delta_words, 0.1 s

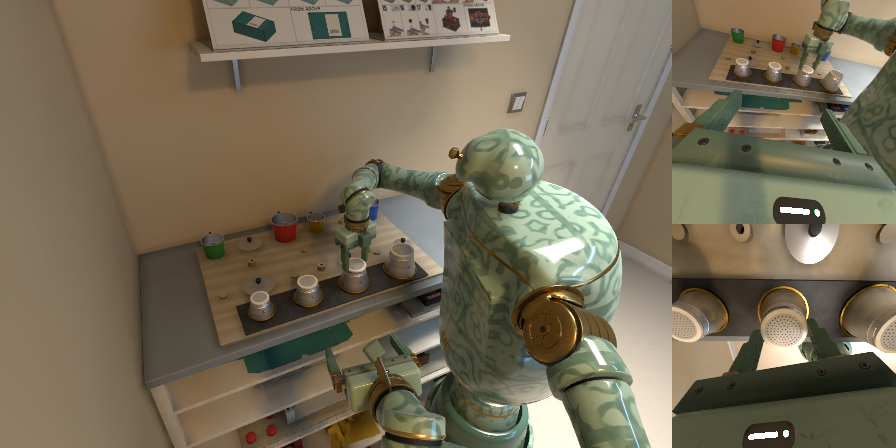R 57 673 866, 0 100 1, 78 -1 62, 61. L 49 547 454, -24 32 92, 97 -2 26, 110. Base. Camera 1637, 0 53 85, 100 0 0

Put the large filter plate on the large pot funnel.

R down 4 close 10 L right 0 B500500500
